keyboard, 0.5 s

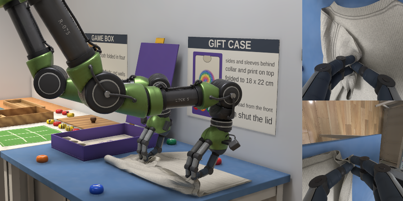R 115 394 1230, -55 73 -41, -55 -69 -48, 0, tips 0 -8 145, 12 4 147, -12 3 147. L -17 426 1518, -39 87 -30, 65 49 58, 0, tips 0 6 145, 12 -4 146, -12 -5 147. Base. Camera 454, 0 16 99, 100 0 0

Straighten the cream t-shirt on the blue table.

R> d11 f15 w8 k2 j3
